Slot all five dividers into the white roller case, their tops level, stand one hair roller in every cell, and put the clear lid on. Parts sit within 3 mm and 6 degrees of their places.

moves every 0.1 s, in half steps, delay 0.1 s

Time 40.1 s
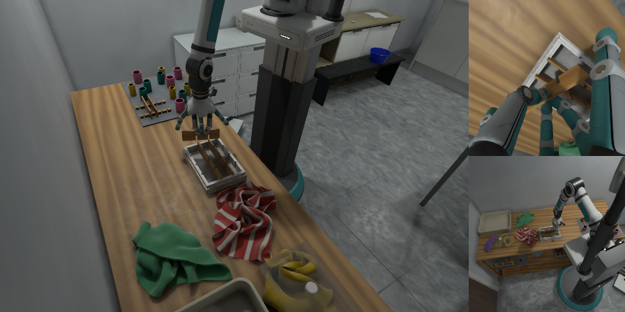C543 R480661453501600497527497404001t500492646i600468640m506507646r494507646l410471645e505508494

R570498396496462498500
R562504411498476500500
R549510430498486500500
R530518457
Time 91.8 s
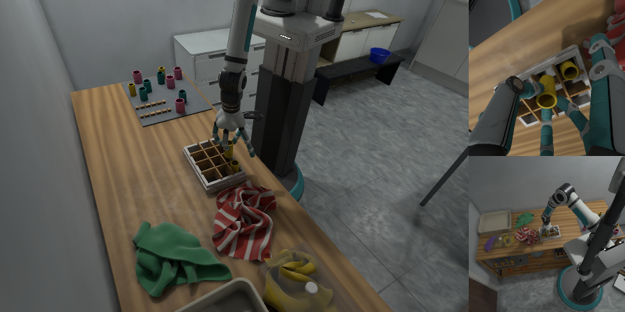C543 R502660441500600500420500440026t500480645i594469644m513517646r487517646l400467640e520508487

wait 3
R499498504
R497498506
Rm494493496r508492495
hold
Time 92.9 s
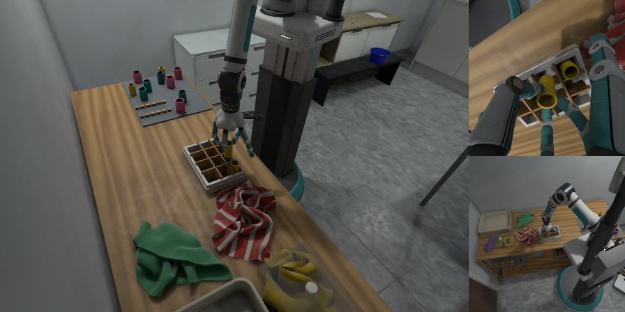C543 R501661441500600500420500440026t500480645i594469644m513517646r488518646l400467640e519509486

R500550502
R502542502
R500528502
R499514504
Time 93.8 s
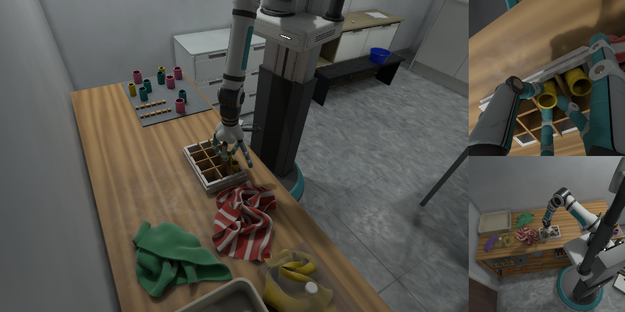C543 R501674441500600500420500440026t500480645i594469644m513517646r488518646l400467640e517519482

Rm500501500r500501500
R500500502m500501500r500501500
Rt500500499m500501500r500501500
R500498502t500499500m501501500r499502500
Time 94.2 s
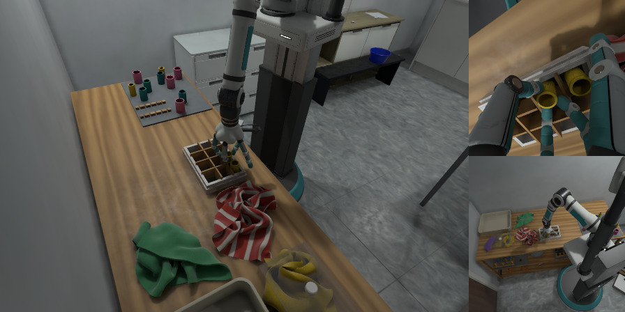C543 R501674441500600500420500440029t500478646i594469644m514518646r487519646l400467640e517519481

Rt500495500i501500499m503505500r497505500l499500499
R500494502t500493500i510497493m503505500r495506500l494498495
R499478504i511496492m503505500r497504500l495498496
R497460506t500497501i512496491l488496490
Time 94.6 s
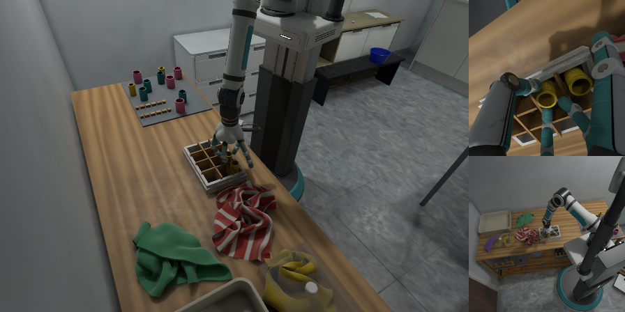C543 R501673441500600500420500440040t500472646i599468640m516522646r484523646l400467640e517519482

R486454518i511497492m501501500
R469460534i508498494
R444474557500502500500i505499496l496499496
R423488577500506500500i502499498l496499497
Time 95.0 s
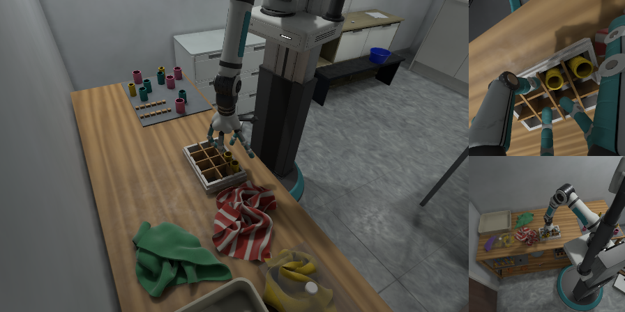C543 R497665446500600500420500440043t500470647i612464631m517524646r483524646l392465634e516511486

R412496591500510500500l497499498
R407496595500512500500
R407498599502514500500l496499496
R405498599502516500500
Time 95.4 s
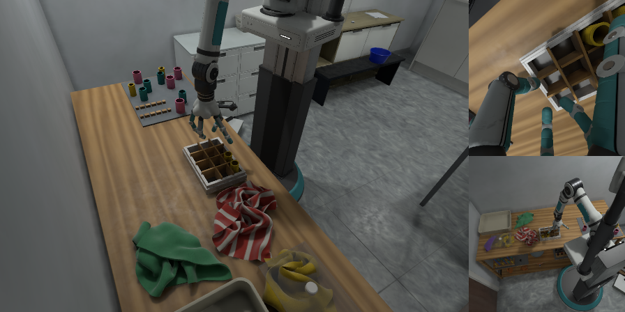C543 R477664465500600500416500446043t500470647i611464631m517524646r483524646l390464632e503508496

R405500599500516502500
R403498598500516502500
R403498598502516500500
R403498598502516500500
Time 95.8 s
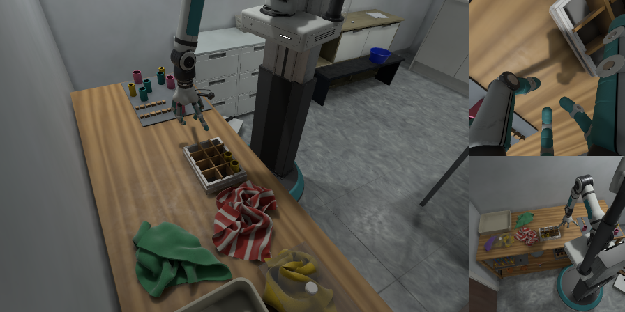C543 R457664486500600500410500457043t500470647i611464631m517524646r483524646l388464629e489507509

R405500599502516502500
R405500599500518502500
R405498597500518500500
R405498597502516500500
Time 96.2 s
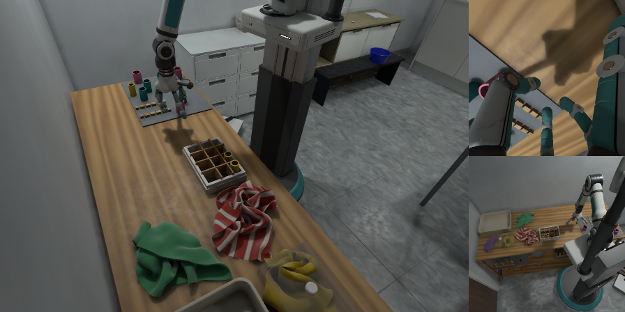C543 R433664510501600499405500470043t500470647i611464631m517524646r483524646l388464629e475511528

R405498597502516502500
R405498597502516502500
R405498599500516500500
R405500597500516500500
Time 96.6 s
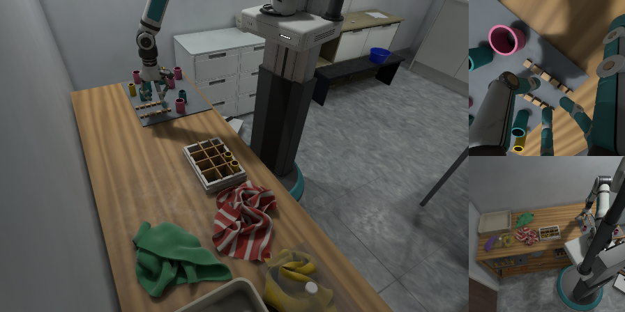C543 R415664528500600500402500480043t500470647i611464631m517524646r483524646l388464629e470515539

R407500597502516502500
R407498597502516502500
R407496595500514502500
R410498591500510502500
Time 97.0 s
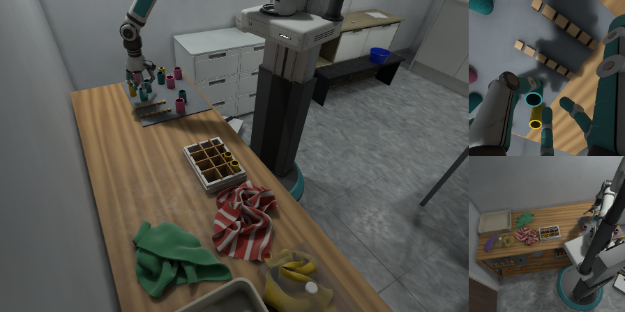C543 R391664552501600499400500493043t500470647i611464631m517524646r483524646l388464629e462528555

R423504579502506502500
R439510563
R463518540
R483522520
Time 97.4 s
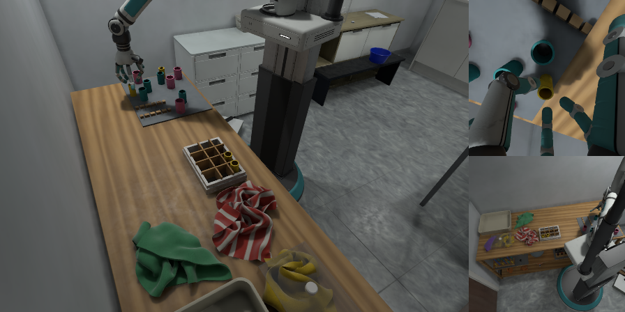C543 R378666565500600500400500496043t500470647i611464631m517524646r483524646l388464629e460540561

R495516505
hold
R502498498500502500500
hold
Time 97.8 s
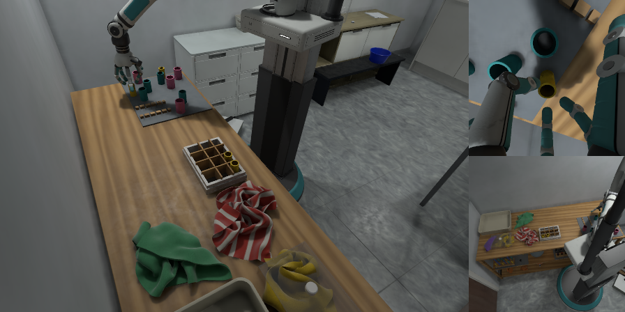C543 R377669566500600500400500496043t500470647i611464631m517524646r483524646l388464629e459546562

R504498499500500500500
Rt500502500m499499500r500499500
R502508498t500505500m497496500r502496500
R502518498t500505500m495494500r504493500
R504522499t500505500m497496500r503496500
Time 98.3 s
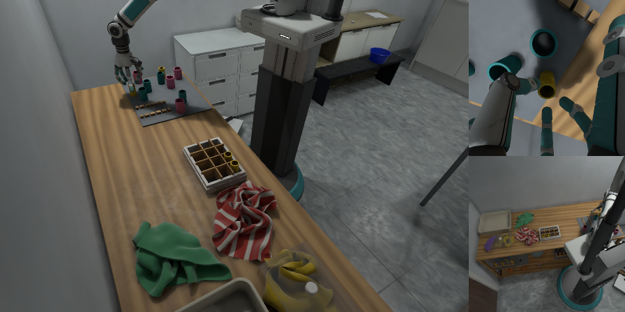C543 R377671566500600500400500496038t500474647i611464631m516522646r484522646l388464629e459548562

R504518501t500505500m497496500r503496500
Rt500501500m500499500r501500500
R502498500t500504498i501500499m498497498r503497498l501500501
R502480500t500509495i498501502m495493496r505493496l505501504
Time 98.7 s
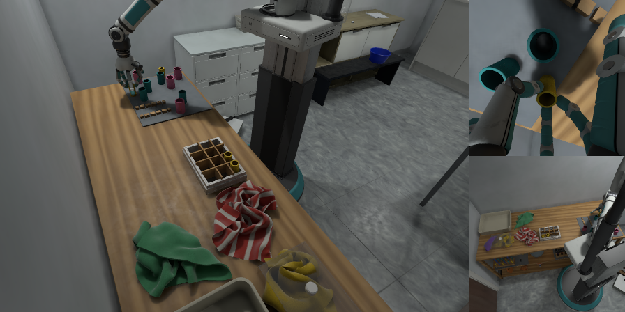C543 R377674566500600500400500496029t500478647i611464631m513518647r487518647l388464629e459551562

R502460500t500512494i495502505m493491495r507491495l506502505
R506438497i493502506l506502505
R513426492i493502506l506502505
R530430474500498500500i494502504l506502505
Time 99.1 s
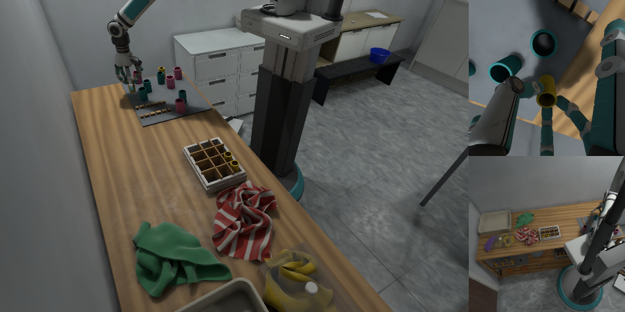C543 R377667566500600500400500496026t500479646i607465635m512517646r488517646l393465634e459543562

R550446454500496500500i496501503l506502504
R573468431500494500500i496501503l506502504
R589486417500490500500i495501503l506502504
R598494410500486498500i499501501l507502504
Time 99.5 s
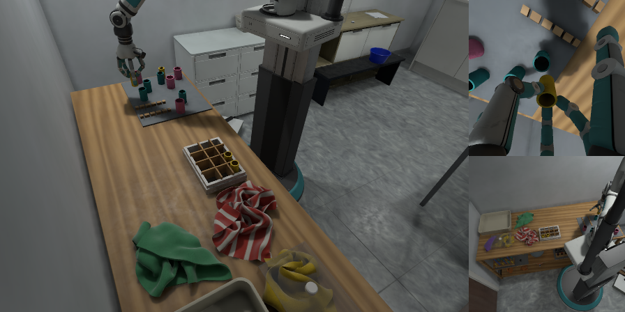C543 R387656556499600500400499494026t500479646i601467639m512517646r488517646l400468639e463525557

R598496410500484498500l507502504
R598498410500484500500i499500500r505492495
R599498408498484500500i500499500m493492495l504502502
R599498408498482498500
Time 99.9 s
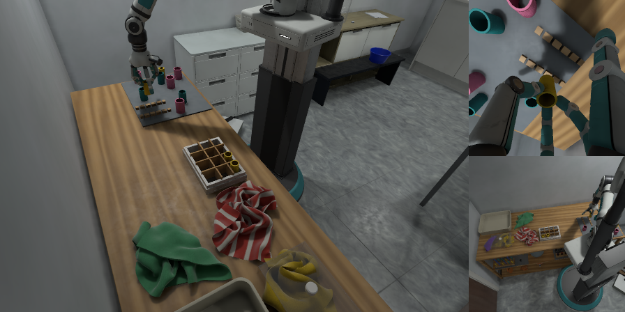C543 R407655537499600500402499482026t500479646i599468641m512517646r488517646l408470644e470512546

R599498408500482498500i499501501l502501501
R598498410500484500500i500501500r506492496
R598498410498484500500
R598498410498482498500
